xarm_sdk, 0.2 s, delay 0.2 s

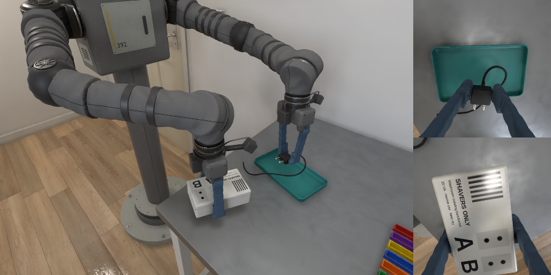R 668 -135 55, 0 3 -100, 92 -40 -1, 89. L 729 129 79, 12 -4 -99, 92 -36 13, 34. Camera 934 -385 511, -60 54 -59, 67 74 -2
right.set_servo_cartesian([667.7, -135.2, 55.2, -179.3, -1.6, 66.3])
right.set_gripper_position(609)
left.set_servo_cartesian([729.4, 128.7, 79.2, 172.8, -0.2, 68.7])
left.set_gripper_position(232)

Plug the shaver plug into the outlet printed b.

right.set_servo_cartesian([663.2, -135.1, 84.7, -174.9, 0.8, 48.6])
right.set_gripper_position(542)
left.set_servo_cartesian([695.3, 82.9, 138.4, 173.0, 0.0, 47.8])
left.set_gripper_position(168)
